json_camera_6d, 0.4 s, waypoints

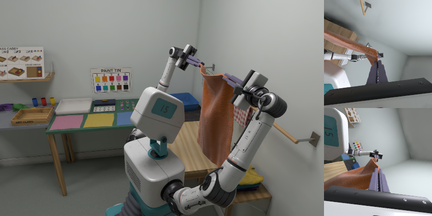R 257 -119 873, -25 -43 87, 48 -83 -28, 3. L 188 -211 1080, 42 42 -81, 51 -84 -17, 3. Base. Camera 1024, 2 -90 -44
{"right": {"position": [0.257, -0.119, 0.873], "rotation": [-0.840, -0.346, -0.417, 0.480, -0.833, -0.276], "gripper": 0.003}, "left": {"position": [0.188, -0.211, 1.080], "rotation": [0.754, 0.338, 0.564, 0.509, -0.843, -0.175], "gripper": 0.003}, "base": [0.000, 0.000, 0.000]}

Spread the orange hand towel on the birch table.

{"right": {"position": [0.269, -0.093, 0.904], "rotation": [-0.774, -0.512, -0.373, 0.599, -0.782, -0.171], "gripper": 0.000}, "left": {"position": [0.188, -0.183, 1.105], "rotation": [0.609, 0.383, 0.695, 0.595, -0.799, -0.081], "gripper": 0.005}, "base": [0.000, 0.000, 0.000]}
